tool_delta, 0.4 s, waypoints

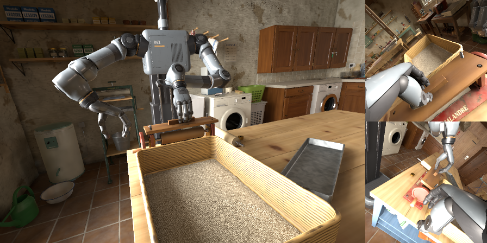R -265 200 589, -1 100 1, 93 1 36, 42, tips 17 17 124, 26 76 125, 6 76 125, -15 76 121. L -18 189 699, -1 100 1, -29 -1 96, 10, tips 17 -32 123, 25 -59 125, 6 -59 124, -14 -58 122. Base. Camera 1163, -2 28 96, 100 6 0

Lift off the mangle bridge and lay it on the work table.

R500500500500500500499t500500500i500500500m500500500r500500500 L499500491500500500490t507456475i498529485m500514493r501510496 B500500500
